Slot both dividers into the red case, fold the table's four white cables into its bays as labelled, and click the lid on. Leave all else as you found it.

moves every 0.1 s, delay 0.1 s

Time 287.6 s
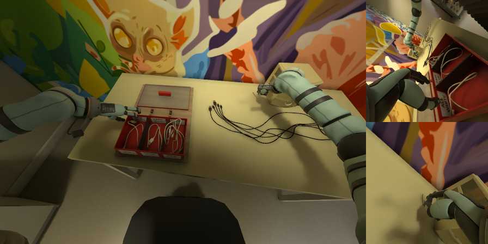C556 R600616370498600494532506595000t527565579i524592602m505534554e608567277 L441595323505594533403513478047t517480605i518427606m503414605e366548252 E502544

hold
hold
R494493493501497500500
R487488487502493500500
R482483481504490500500
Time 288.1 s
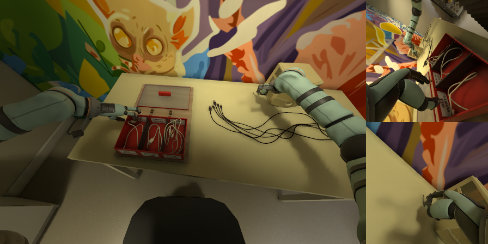C556 R597614367499600496527504596000t527565579i524592602m505534554e610566274 L441595323505594533403513479047t517480605i518427606m503414605e366547252 E502544

R477480477505487500500
R474480476506484500500
R471482476508480500500
R469484476509477499500
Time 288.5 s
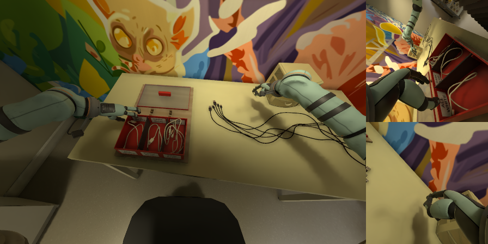C556 R587607359500600504508496600000t527565579i524592602m505534554e616565267 L441595323505594533403513479047t517480605i518427606m503414605e366548252 E502544

R468485477510475499500
R468486477510474500500
R468486476510474500500
R468486477510474499500
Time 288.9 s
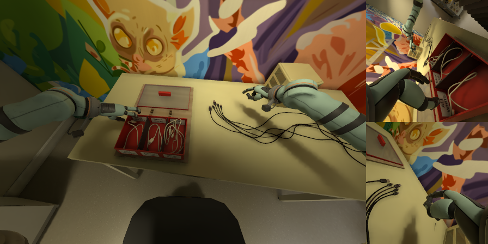C556 R573601349497598519471481594000t527565579i524592602m505534554e622563258 L441595323505594533403513479047t517480605i518427606m503414605e366548252 E502544

R468486477510474499500
R468486477510474500500
R468486477511474500500
R468487477511474500500
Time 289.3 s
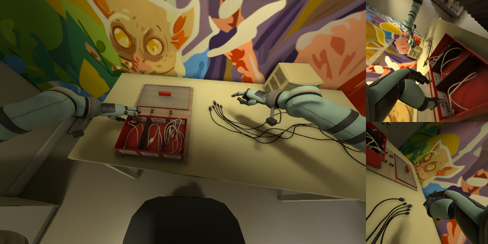C556 R559595340489594532438468571000t527565579i524592602m505534554e625560254 L441595323505594533403513479047t517480605i518427606m503414605e366548253 E502544

R470487478510475500500
R475488482508479500500
R481491486506484500500
R489495492504491500500
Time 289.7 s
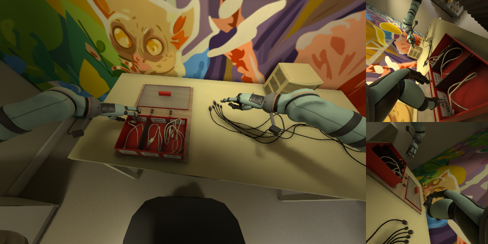C556 R547590332478589539418461542000t527565579i524592602m505534554e626557253 L441595323505594533403513478047t517480605i518427606m503414605e366548253 E502544

hold
R499498499500499500500
hold
hold
